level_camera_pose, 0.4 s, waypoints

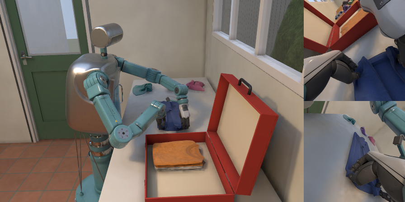R 25 733 1357, 3 100 8, 27 -9 96, 2, tips 16 40 122, 21 57 125, 4 56 124. L 162 732 1353, -2 100 8, -25 -8 97, 2, tips 17 -41 123, 21 -57 126, 4 -57 124. Base. Camera 749, -2 38 92, 100 5 0
R506683589503600508527491596002t500500500i500500500m500500500 L540683588498600508475492597002t500500500i500500500m500500500 B500500500

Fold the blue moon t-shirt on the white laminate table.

R506680592502600507527492596000t501514495i499488495m500495498 L541680592498600507475493597000t501484494i499514495m501504499
